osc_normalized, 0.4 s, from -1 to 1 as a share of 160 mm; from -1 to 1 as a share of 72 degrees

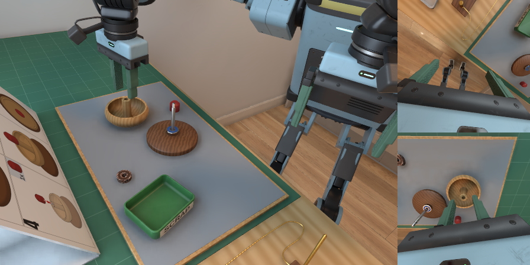R 501 -440 93, 1 0 -100, -18 -98 0, 40. L 502 -10 176, 0 0 -100, 0 -100 0, 110. Base. Camera 908 -41 426, -70 -35 -63, -51 86 9

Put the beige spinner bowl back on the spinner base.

[0.003, 0.003, -0.194, 0.000, 0.000, 0.000, 0.28, 0.000, 0.000, 0.000, 0.000, 0.000, 0.000, -1.00, 0.000, 0.000, 0.000]
